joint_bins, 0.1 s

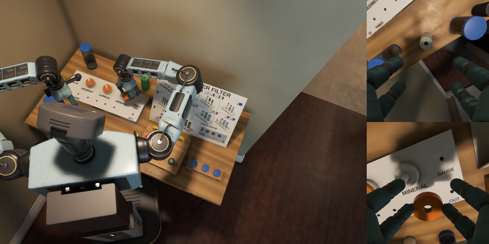R joints 99 38 -111 102 -86 74 22, 463 -137 134, -1 0 -100, -77 -64 1, 54, tips 19 -35 131, 19 35 131, -19 27 131, -19 -27 130. L joints 112 41 -87 123 -67 95 -71, 342 99 311, 0 0 -100, -90 -43 0, 60, tips 19 38 131, 19 -38 131, -19 -38 131, -19 38 131. Torso joints 682. Base. Camera -250 -197 1322, 40 -14 -91, -16 -98 8

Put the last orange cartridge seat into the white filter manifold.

125 124 128 120 128 127 124 123 128 128 128 128 128 128 128 128 128 128 128 128 128 128 128 128 128 128 128 137 128 128 128 128 128 128 128 128 128 128 128 128 128 128 128 128
